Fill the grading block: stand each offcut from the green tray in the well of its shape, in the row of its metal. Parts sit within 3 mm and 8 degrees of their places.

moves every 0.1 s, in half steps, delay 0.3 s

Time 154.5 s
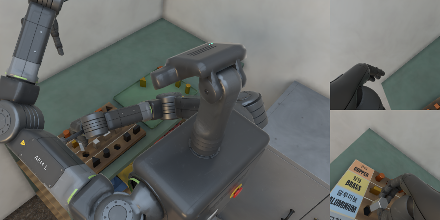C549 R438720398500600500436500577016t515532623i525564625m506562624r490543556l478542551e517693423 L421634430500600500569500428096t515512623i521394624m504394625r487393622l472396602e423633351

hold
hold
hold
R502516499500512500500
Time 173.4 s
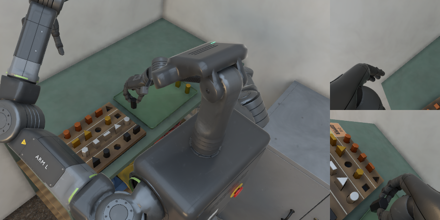C549 R480717449500600500406500535016t515532623i524564625m506563624r490543556l478541551e581681450 L421634430500600500569500428096t515512623i521394624m504394625r487393622l472396602e423633351

R467500392498466501500
R474504409500468500500
R480506428500472500500
R487506453500480500500
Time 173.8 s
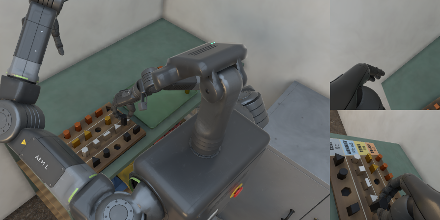C549 R472717426500600500400500506016t515532623i523564625m506562624r490543556l478541551e569684450 L421634430500600500569500428096t515512623i521394624m504394625r487393622l472396602e423633351

R493506470498486501500
hold
R500500496500498500500
hold
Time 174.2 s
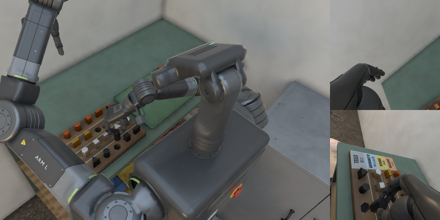C549 R468719410501600500401501486016t515532623i523564625m506562624r490543556l478541551e560687448 L421634430500600500569500428096t515512623i521394624m504394625r487393622l472396602e423633351

hold
hold
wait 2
R502498499
hold
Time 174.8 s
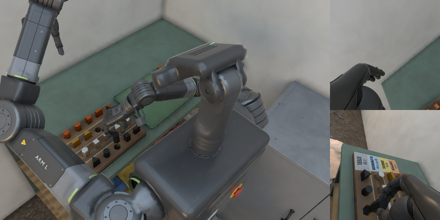C549 R467720409500600500401500483016t515532623i523564625m506562624r490543556l478541551e560688447 L421634430500600500569500428096t515512623i521394624m504394625r487393622l472396602e423633351

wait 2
R501516497500512500500
R501534497500524500500t502516495
R503542497500518500500
R501536497
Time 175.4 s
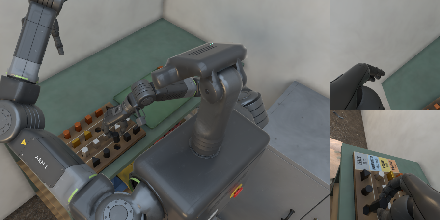C549 R467721409500600500401500486016t515532623i523564625m506562624r490543556l478541551e560689447 L421634430500600500569500428096t515512623i521394624m504394625r487393622l472396602e423633351

R502530499
R499522498501500502500
R501520497
R501516497t501516495i499489496m500495498
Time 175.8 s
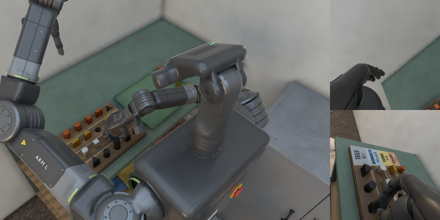C549 R468730409500600500400500494016t515532624i523563625m506562624r490543556l478541551e562693444 L421634430500600500569500428096t515512623i521394624m504394625r487393622l472396602e423633351

R502510499
R500504500t502516495
hold
hold
